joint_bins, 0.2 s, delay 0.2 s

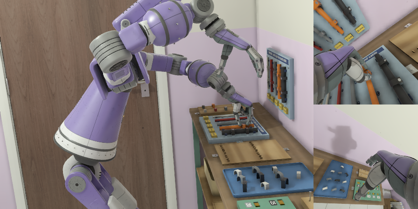R joints 41 112 9 110 97 -76 39, 422 -414 359, 0 0 -100, 96 -29 0, 96, tips 15 -12 123, 21 106 124, 4 106 125, -13 107 122. L joints 96 46 -88 108 40 -69 71, 546 140 31, 0 0 -100, -100 1 0, 9, tips 15 -29 124, 16 -62 126, 7 -43 66, -10 -42 59. Torso joints 442. Base. Camera 154 -1756 626, 1 97 -25, 100 -3 -8

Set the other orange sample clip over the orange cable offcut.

128 128 128 128 128 128 128 255 128 128 128 128 128 128 128 128 128 128 128 128 131 130 130 131 132 125 126 28 128 128 128 128 128 128 128 128 129 128 128 129 128 128 128 128
